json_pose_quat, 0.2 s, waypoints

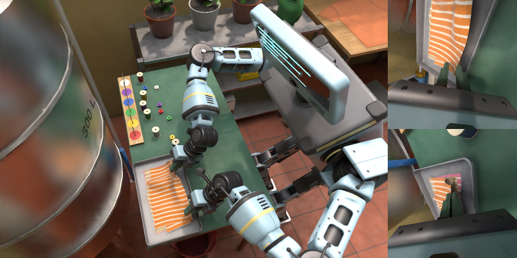R 595 -5 44, 56 0 -83, -83 -2 -56, 2. L 577 172 47, 57 0 -82, -82 -1 -57, 18. Base. Camera 647 458 983, -15 -54 -82, -96 27 0
{"right": {"position": [0.595, -0.005, 0.044], "rotation": [0.207, -0.682, 0.670, -0.209], "gripper": 0.002}, "left": {"position": [0.577, 0.172, 0.047], "rotation": [0.207, -0.680, 0.671, -0.212], "gripper": 0.018}, "base": [0.000, 0.000, 0.000]}

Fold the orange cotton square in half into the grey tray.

{"right": {"gripper": 0.004}, "left": {"position": [0.571, 0.171, 0.053], "rotation": [0.203, -0.681, 0.672, -0.208], "gripper": 0.021}}
